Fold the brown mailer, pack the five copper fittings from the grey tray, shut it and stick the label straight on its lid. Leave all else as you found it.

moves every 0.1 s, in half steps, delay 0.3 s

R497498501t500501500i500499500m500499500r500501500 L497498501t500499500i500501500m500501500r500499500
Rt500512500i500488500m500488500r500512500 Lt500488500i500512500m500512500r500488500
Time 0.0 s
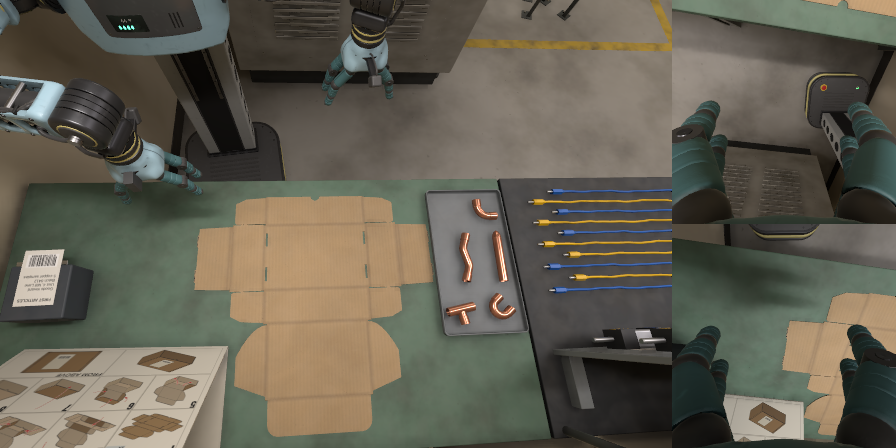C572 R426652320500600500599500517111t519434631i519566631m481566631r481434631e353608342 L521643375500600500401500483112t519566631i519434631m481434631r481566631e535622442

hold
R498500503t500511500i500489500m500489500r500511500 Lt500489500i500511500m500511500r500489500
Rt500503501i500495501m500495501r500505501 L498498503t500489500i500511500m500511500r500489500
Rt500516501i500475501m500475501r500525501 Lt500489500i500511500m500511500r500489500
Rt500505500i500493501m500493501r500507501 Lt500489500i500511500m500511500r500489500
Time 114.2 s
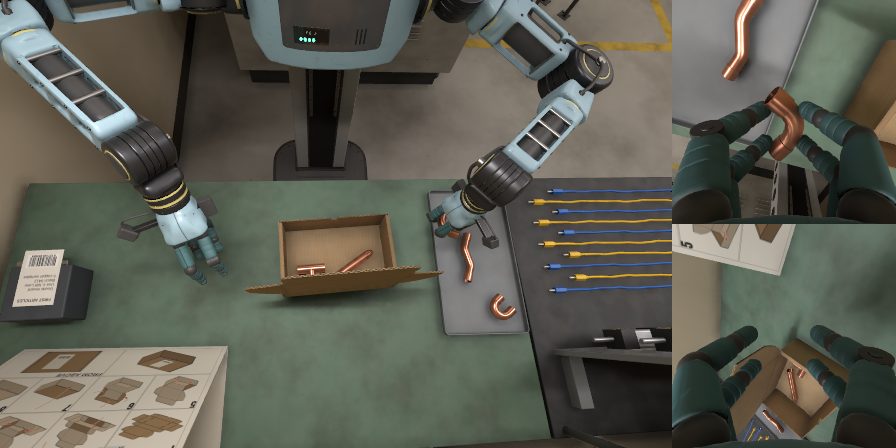C572 R453649283523584450465555576046t519469631i519532631m481531631r481469631e389592366 L569668309501600500406501466023t519520631i519481631m481481631r481519631e620622365

L343500489497518501500
L352520489497516501500
L370548491499514502500
L416590496498510503500
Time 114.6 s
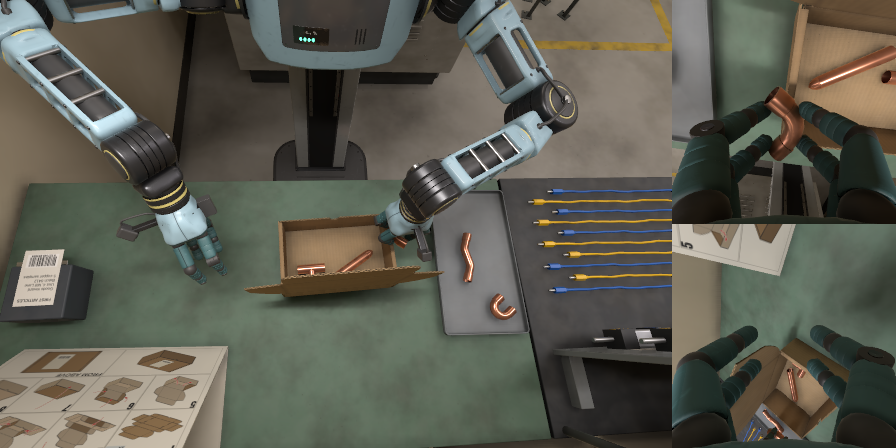C572 R453649283523584450465555576046t519469631i519532631m481531631r481469631e389592366 L540667304501600501402501481023t519520631i519481631m481481631r481519631e601624348

L463618499
L496616502
L506592501
L505554503
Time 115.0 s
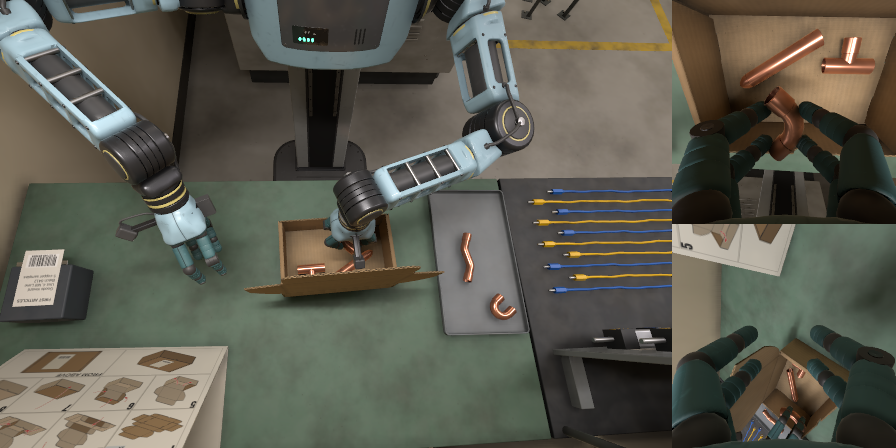C572 R453649283523584450465555576046t519469631i519532631m481531631r481469631e389592366 L516675302501600501400501490023t519520631i519481631m481481631r481519631e581627341

hold
L503506502
hold
hold
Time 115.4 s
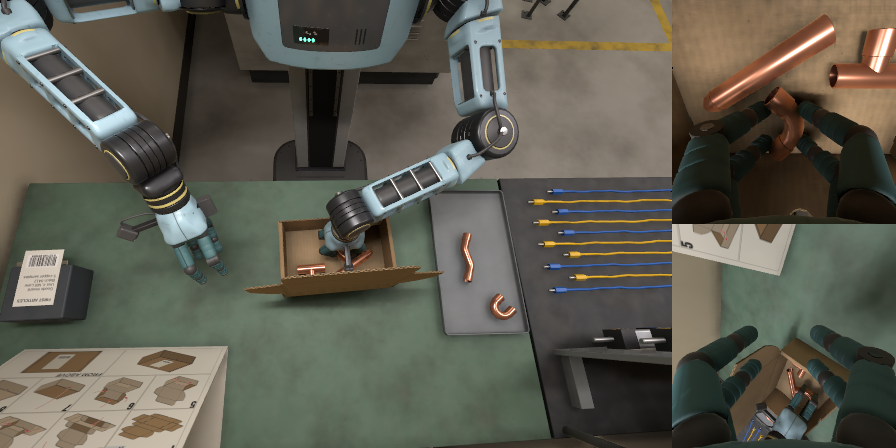C572 R453649283523584450465555576046t519469631i519532631m481531631r481469631e389592366 L515692302500600500400500491023t519520631i519481631m481481631r481519631e580633343

hold
hold
L503498502
hold
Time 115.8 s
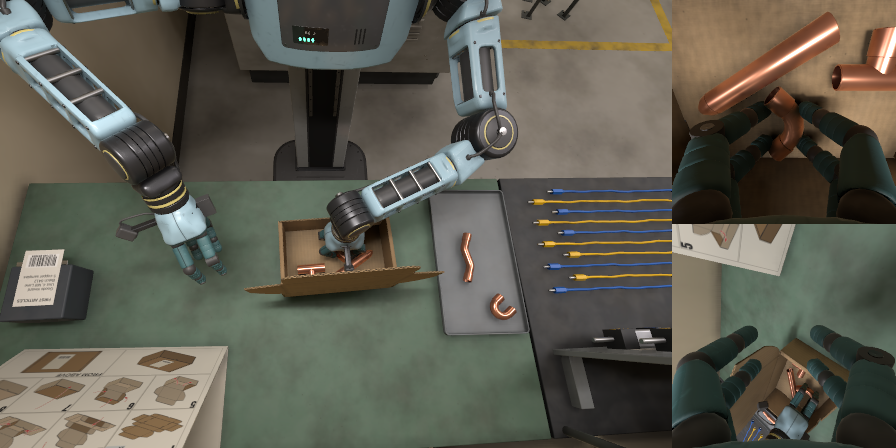C572 R453649283523584450465555576046t519469631i519532631m481531631r481469631e389592366 L516693302500600500400500491023t519520631i519481631m481481631r481519631e580634343

hold
L503500502
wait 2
L502498501
Lt500495498i500508497m500509497r500492497
Lt500501500i500501500m500501500r500501500
Lt500502500i500498500m500498500r500502500
Lt500504500i500496500m500496500r500504500
Lt500510500i500488500m500488500r500510500
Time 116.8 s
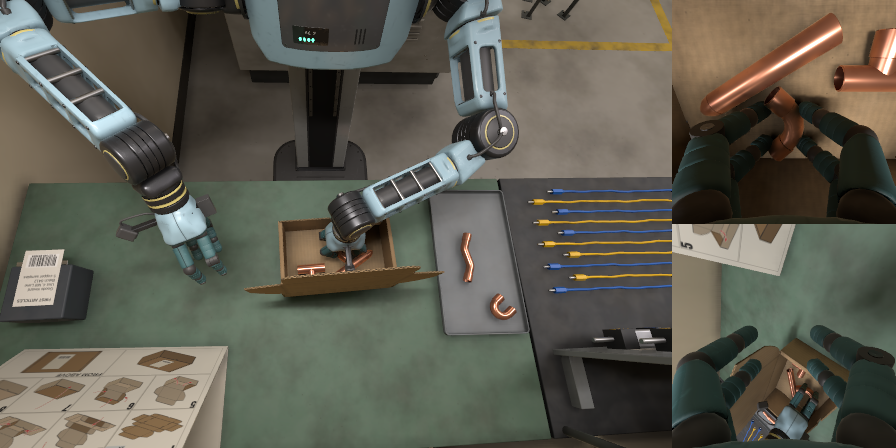C572 R453649283523584450465555576046t519469631i519532631m481531631r481469631e389592366 L516693302500600500400500491023t519520631i519481631m481481631r481520631e581634343

Lt500519500i500479499m500479499r500519500
Lt500514500i500484500m500484500r500515500
Li500490500m500491500r500509500
Li500497500
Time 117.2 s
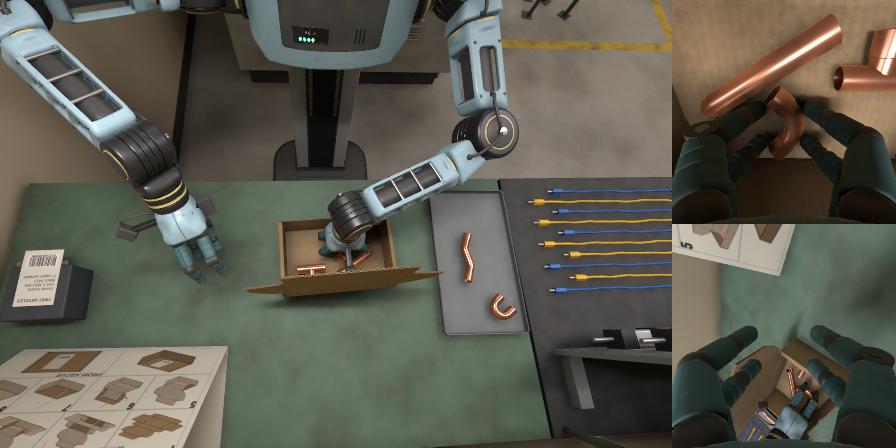C572 R453649283523584450465555576046t519469631i519532631m481531631r481469631e389592366 L516693302500600500400500491038t519528631i519474631m481474631r481527631e581634343

hold
L501468503
L499414502
L512374503500498500500
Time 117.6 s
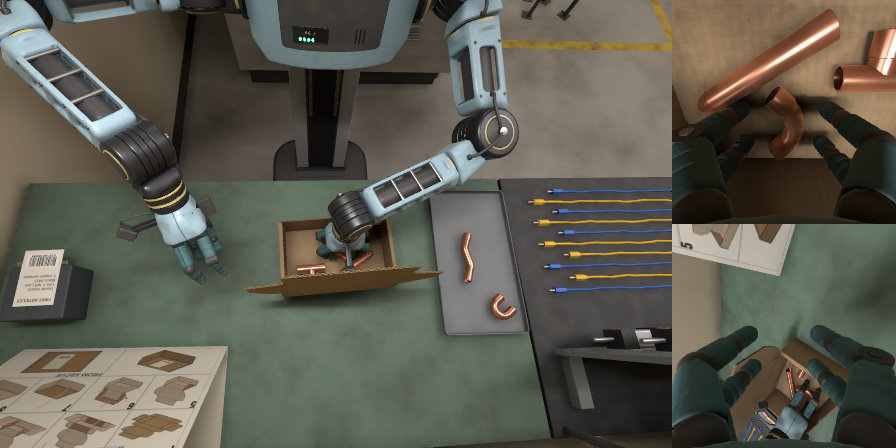C572 R453649283523584450465555576046t519469631i519532631m481531631r481469631e389592366 L516693302500600500400500491062t519539631i519461631m481461631r481538631e581634343

L536364506500496500500
L574392510501490498500
L617438512501486498500
L647476512503482499500
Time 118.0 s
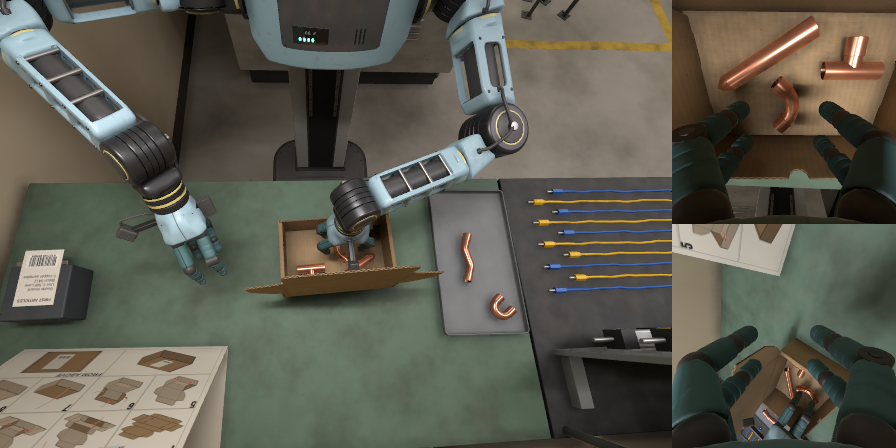C572 R453649283523584450465555576046t519469631i519532631m481531631r481469631e389592366 L517678302500600499400500490062t519539631i519461631m481461631r481538631e582629342

L662496514503480499500
L665502509503478499500
L663504501503478499500
L658504484501476498500
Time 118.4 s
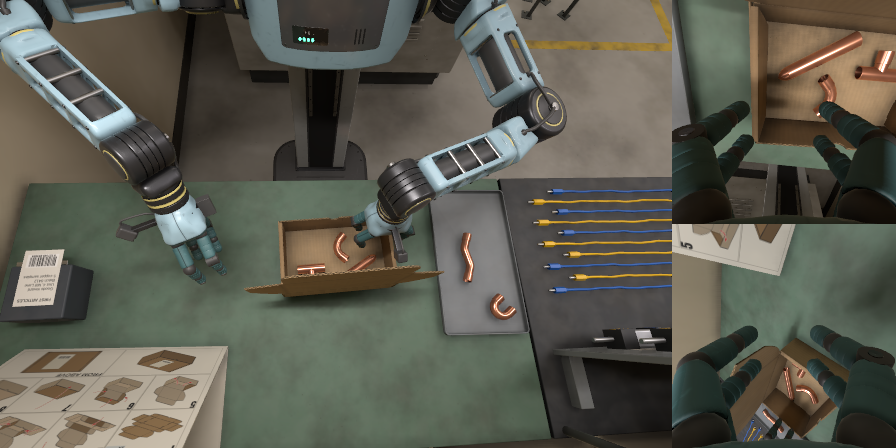C572 R453649283523584450465555576046t519469631i519532631m481531631r481469631e389592366 L537667303500600499402499481062t519539631i519461631m481461631r481538631e597624346

L654506463501474498500
L644506440501472498500
L636508419501472498500
L626508406499470497500
